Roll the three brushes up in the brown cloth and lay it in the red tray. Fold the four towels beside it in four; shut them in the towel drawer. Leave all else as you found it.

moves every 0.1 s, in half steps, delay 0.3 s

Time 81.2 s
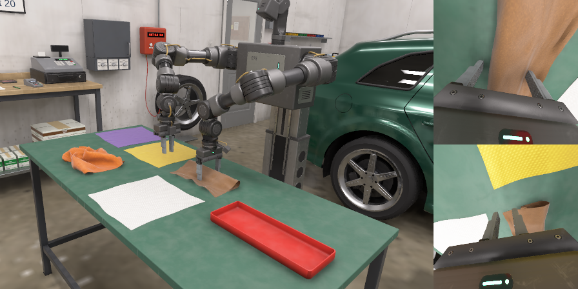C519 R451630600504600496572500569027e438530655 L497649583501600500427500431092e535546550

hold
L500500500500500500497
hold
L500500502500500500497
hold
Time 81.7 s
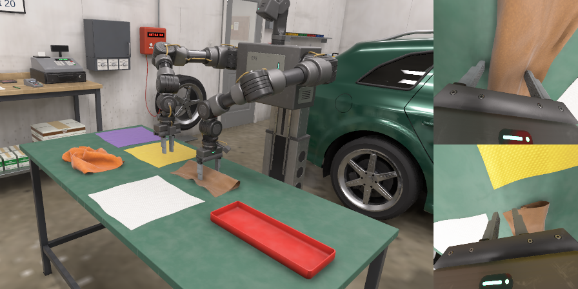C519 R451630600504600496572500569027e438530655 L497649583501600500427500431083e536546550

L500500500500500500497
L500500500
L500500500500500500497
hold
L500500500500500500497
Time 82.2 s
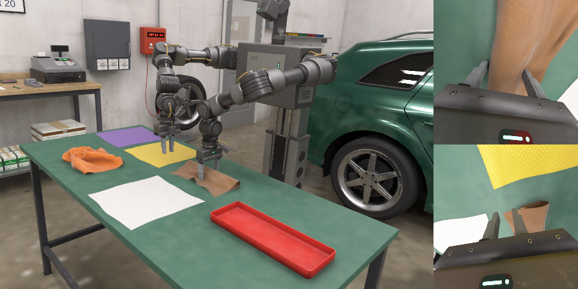C519 R451630600504600496572500569027e438530655 L497649583501600500427501431077e536546550

hold
L500500500500500500497
hold
L502500500500500500497
hold
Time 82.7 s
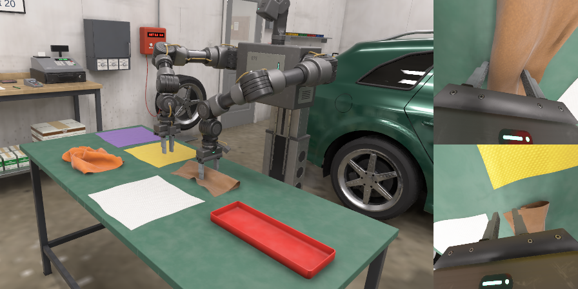C519 R451630600504600496572500569027e438530655 L497649583501600500427501431068e535546550

L500500500500500502497
hold
L500498500500500500497
hold
L500500500500500500497
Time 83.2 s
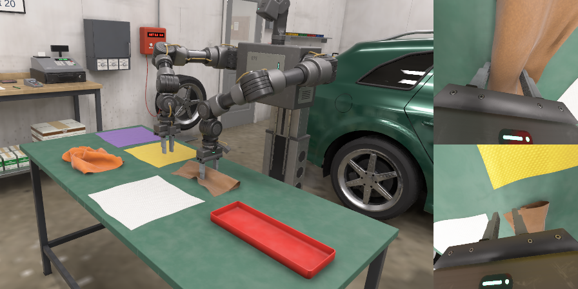C519 R451630600504600496572500569027e438530655 L497649583500600500427500431062e536546550

hold
L500500500500500500497
hold
L500498500500500500497
hold
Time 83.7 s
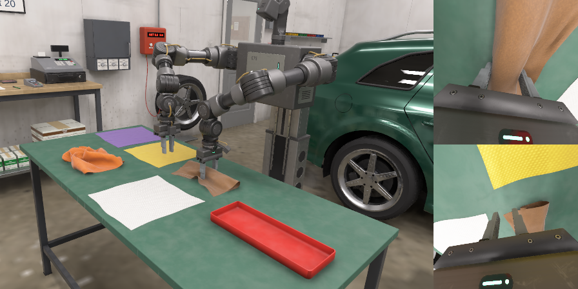C519 R451630600504600496572500569027e438530655 L497649583500600500427500431053e536546550

L500500500500500500497
hold
L502500500500500500497
hold
L500500500500500500497
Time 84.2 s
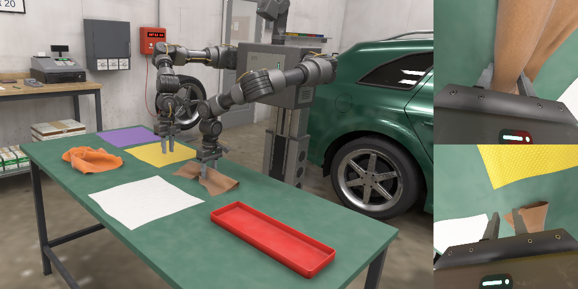C519 R451630600504600496572500569027e438530655 L497649583500600500427500431047e536546550

hold
L500500500500500500497
hold
hold
hold
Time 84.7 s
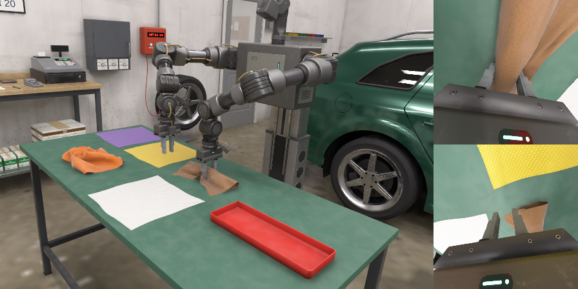C519 R451630600504600496572500569027e438530655 L497649583500600500427500431042e536546550

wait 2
L500494500
L500488500
L500476500
L502464498
L501450494
L502442489
L506442482
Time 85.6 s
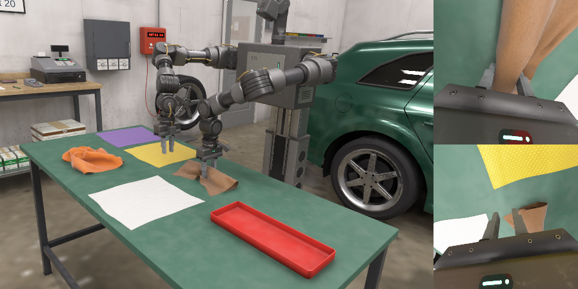C519 R451630600504600496572500569027e438530655 L497646582500600500427500431042e536543549

L511448473e515454476
L517456464
L522462458
L526468451
L526474449
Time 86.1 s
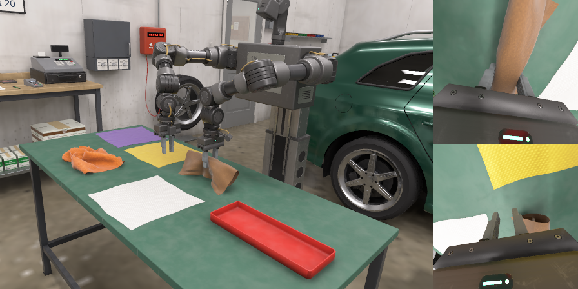C519 R451630600504600496572500569027e438530655 L498633578500600500427500432042e540533544

L528480449
L527486447
L527492447
L527494445
L527496445e539486471
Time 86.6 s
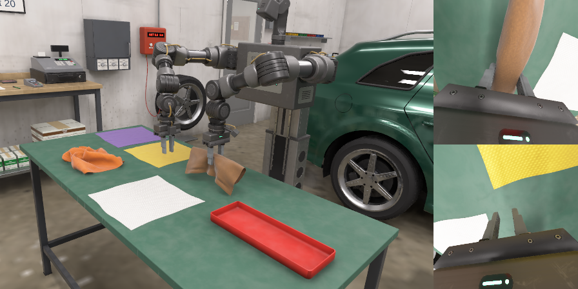C519 R451630600504600496572500569027e438530655 L504627566500600500427500431042e549528535

L527496443
L527496443
L527496445
L527496443
L527498445
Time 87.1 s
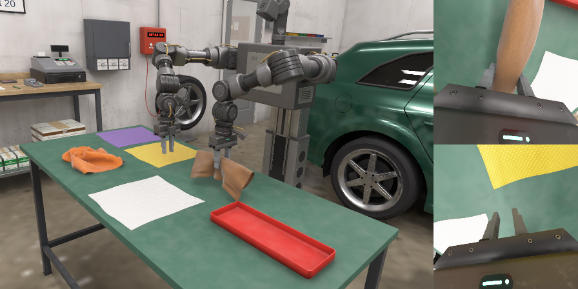C519 R451630600504600496572500569027e438530655 L510626554500600500427500431042e556526529

L522498450
L520498459
L512498471
L508500482
hold
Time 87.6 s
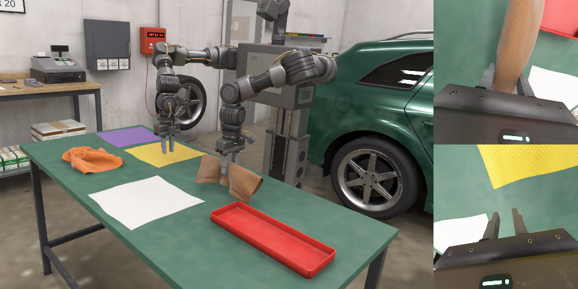C519 R451630600504600496572500569027e438530655 L517625540500600500427500431042e567525522

L502500498
hold
hold
hold
L503496495
L507496486
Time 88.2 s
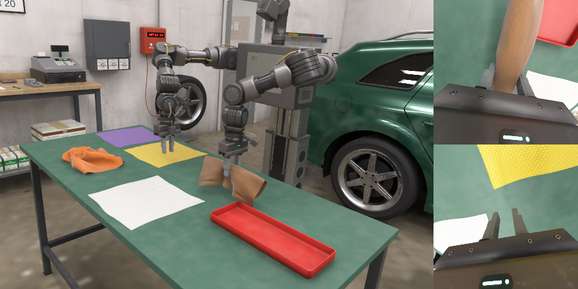C519 R451630600504600496572500569027e438530655 L518625537500600500427500431042e569525521

L514492470
L520492459e523486491
L525490447
L529490443
L530490440
L530492442
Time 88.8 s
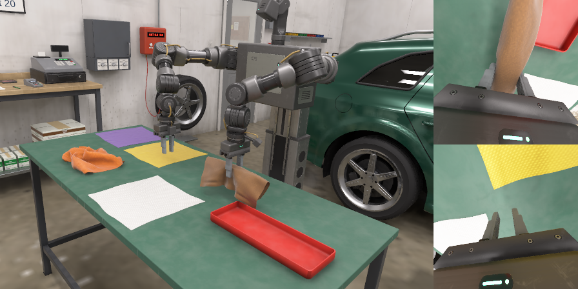C519 R451630600504600496572500569027e438530655 L521624531500600500427500431042e573523520

L532494442
L532494442
L532496442
L535498443
L537500443
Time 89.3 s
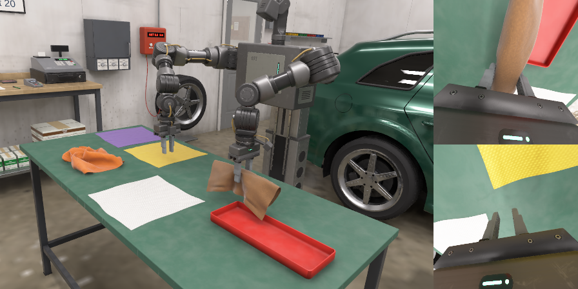C519 R451630600504600496572500569027e438530655 L527623518500600500427500431042e580522517

L535500443
L535500445e531512491
L537500445e531514491
L537500445e525506495
L537502443e520508496
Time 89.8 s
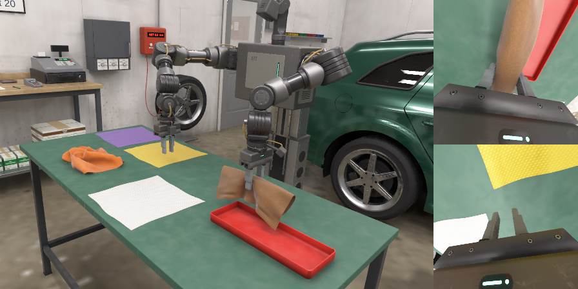C519 R451630600504600496572500569027e438530655 L535622504500600500427500432042e588523514

L535502445e520516496
L535504445e521518493
L536514449
L535524454
L525540462
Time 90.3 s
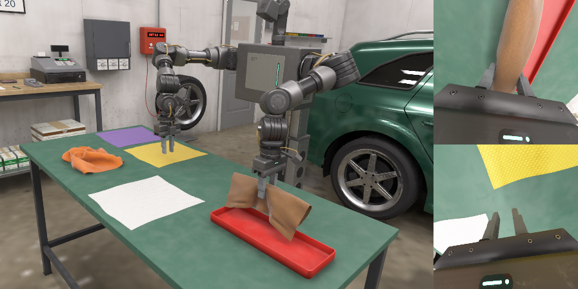C519 R451630600504600496572500569027e438531655 L545623489500600500427500431042e595527513

L510548469
L493556475
L481556478
L472552473
L469550472498500500497
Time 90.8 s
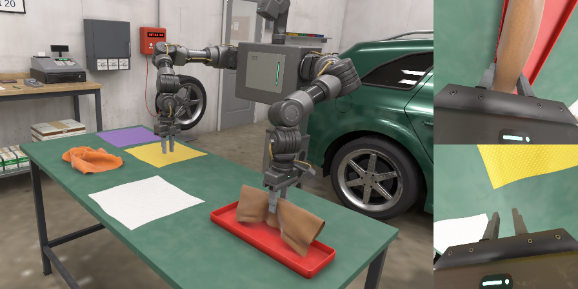C519 R451630600504600496572500569027e438530655 L551630479500600500427500431042e594532513

L469546472
L472542475
L477530480500500500497
L487522488
L495518495498500500497
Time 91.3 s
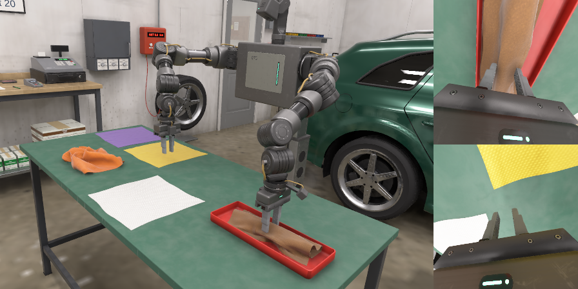C519 R451630600504600496572500569027e438530655 L545643473500600500427500431038e580545517

L499506496498500500500
L502500500500500500497
hold
L500500500500500500497
hold
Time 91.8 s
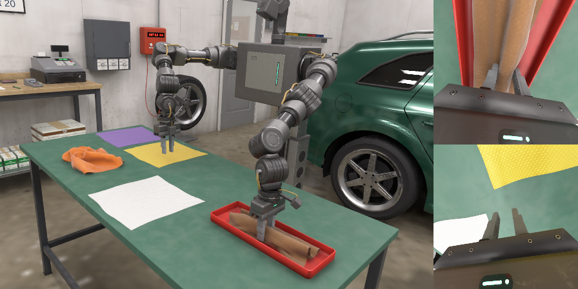C519 R451630600504600496572500569027e438530655 L542648470500600500427500432029e570553523

L500500500500500500497
L502498500500500500490
L502494502
L503492503500500500516
L503490503
